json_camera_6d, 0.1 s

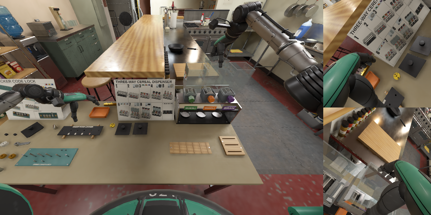R 294 -248 583, 7 78 63, -2 -63 78, 96, tips 15 -11 123, 20 106 124, 4 98 126, -13 98 122, -28 106 101. L -387 20 561, -1 70 71, -44 63 -63, 96, tips 15 17 120, 21 -111 121, 4 -111 123, -12 -112 119, -28 -109 99. Base. Head 0 45. Camera 1457, 0 -70 -72
{"right": {"position": [0.294, -0.248, 0.583], "rotation": [-0.998, 0.063, 0.027, -0.018, -0.627, 0.779], "gripper": 0.096, "thumb": [0.015, -0.011, 0.123], "index": [0.020, 0.106, 0.124], "middle": [0.004, 0.098, 0.126], "ring": [-0.013, 0.098, 0.122], "little": [-0.028, 0.106, 0.101]}, "left": {"position": [-0.387, 0.020, 0.561], "rotation": [0.897, 0.320, -0.307, -0.443, 0.635, -0.633], "gripper": 0.096, "thumb": [0.015, 0.017, 0.120], "index": [0.021, -0.111, 0.121], "middle": [0.004, -0.111, 0.123], "ring": [-0.012, -0.112, 0.119], "little": [-0.028, -0.109, 0.099]}, "base": [0.000, 0.000, 0.000], "head": [-0.001, 0.784]}

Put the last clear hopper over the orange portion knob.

{"right": {"position": [0.291, -0.241, 0.590], "rotation": [-0.998, 0.063, 0.012, -0.030, -0.627, 0.778], "gripper": 0.083, "thumb": [0.015, 0.026, 0.127], "index": [0.020, 0.084, 0.129], "middle": [0.004, 0.090, 0.126], "ring": [-0.013, 0.093, 0.123], "little": [-0.028, 0.106, 0.101]}, "left": {"position": [-0.387, 0.020, 0.560], "rotation": [0.897, 0.320, -0.307, -0.443, 0.635, -0.633], "gripper": 0.096, "thumb": [0.015, 0.017, 0.120], "index": [0.021, -0.111, 0.121], "middle": [0.004, -0.112, 0.122], "ring": [-0.012, -0.112, 0.118], "little": [-0.028, -0.110, 0.098]}, "base": [0.000, 0.000, 0.000], "head": [-0.002, 0.783]}
